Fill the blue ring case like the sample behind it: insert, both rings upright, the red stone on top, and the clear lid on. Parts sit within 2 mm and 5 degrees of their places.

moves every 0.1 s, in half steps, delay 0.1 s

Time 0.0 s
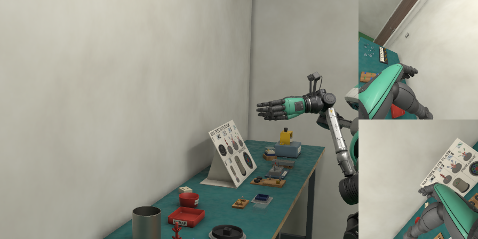C510 R612578788418512444447524582096t515488623i521606624m504606625r487607622l472604602e697604862 L583563685416513553553499585096t515512623i521394624m504394625r487393622l472396602e655630640

hold
B501502501
B503509505
B505519511
B508528517
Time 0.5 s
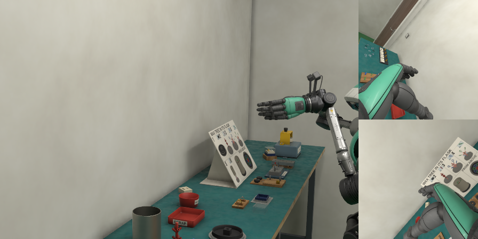C510 R611578786419512443446524581096t515488623i521606624m504606625r487607622l472604602e695604861 L582563684416513552553500585096t515512623i521394624m504394625r487393622l472396602e654630639

B510537522
B513545527
B514553531
B516558534
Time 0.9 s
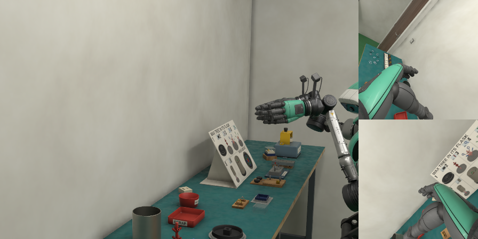C510 R598578765423512437441524577096t515488623i521606624m504606625r487607622l472604602e679604847 L576563660412513546547499588096t515512623i521394624m504394625r487393622l472396602e651630623

B516563537
B517566539
B518569541
B519570542
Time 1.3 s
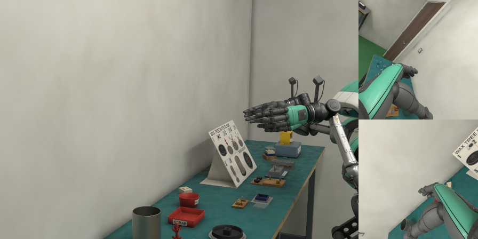C510 R580578728430512430433524570096t515488623i521606624m504606625r487607622l472604602e653604820 L569563622408513537537499593096t515512623i521394624m504394625r487393622l472396602e649630595

B518570542
B517569540
R504498500 L504498500 B517566538
B516561536
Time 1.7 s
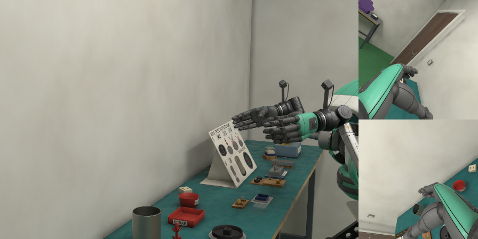C510 R565578687439512422425524562096t515488623i521606624m504606625r487607622l472604602e627604787 L567564580404513526526499597096t515512623i521394624m504394625r487393622l472396602e649630562

B515555533
B513548529
B512541524
B509533520
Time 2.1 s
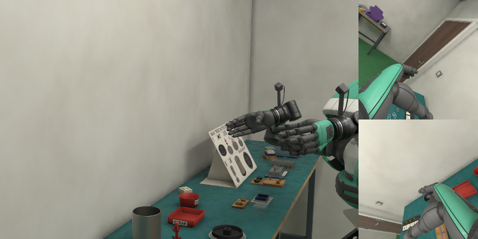C510 R557578654446512417420524555096t515488623i521606624m504606625r487607622l472604602e608604758 L569564547402513517517499599096t515512623i521394624m504394625r487393622l472396602e652630536

B507524514
B504514509
hold
hold
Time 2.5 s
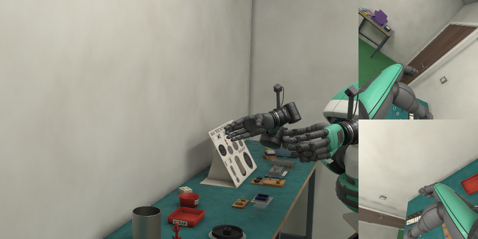C510 R555578640449512415418523552096t515488623i521606624m504606625r487607622l472604602e601604744 L570564534402513513513499599096t515512623i521394624m504394625r487393622l472396602e655630525

hold
hold
hold
hold
